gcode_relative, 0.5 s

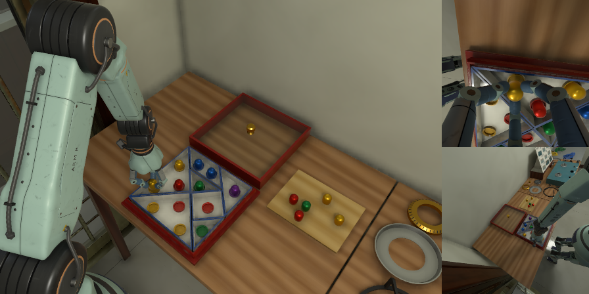R 334 192 59, 0 -1 -100, 93 -37 0, 21, tips 0 -19 146, 15 9 147, -17 10 146. Base. Camera -8 -378 920, 50 44 -75, 65 -76 -1

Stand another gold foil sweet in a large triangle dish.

G91 G1 X-0.1 Y0.9 Z-5.8 A0.0 B0.0 C0.0 S6.6
M100 (thumb) 0.0 -1.1 -0.1
M100 (index) 1.1 0.1 0.3
